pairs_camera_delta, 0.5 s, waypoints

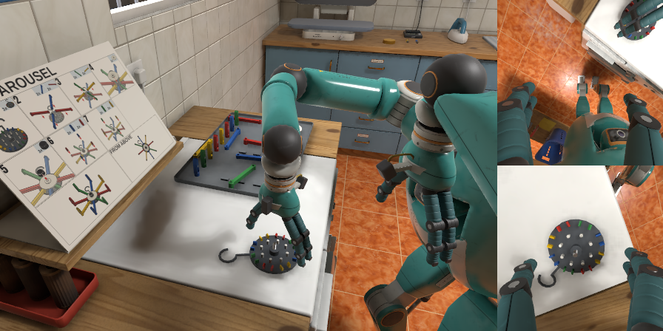R 60 159 744, 0 84 54, 74 36 -56, 126, tips 0 -75 146, 12 74 147, -12 74 147. L 261 92 566, 1 84 54, -26 -52 82, 126, tips 0 75 145, 12 -74 147, -12 -74 147. Base. Camera 589, -1 -84 -54

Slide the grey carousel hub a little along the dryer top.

R: position x=-3 y=+23 z=+26 rotation rx=-0.1 ry=+0.1 rz=+0.5 grip=-22 thumb thumb_x=+0 thumb_y=+20 thumb_z=+5 index index_x=+0 index_y=-15 index_z=+4 middle middle_x=+0 middle_y=-15 middle_z=+4 | base forward=+0 left=+0 turn_left=+0.0
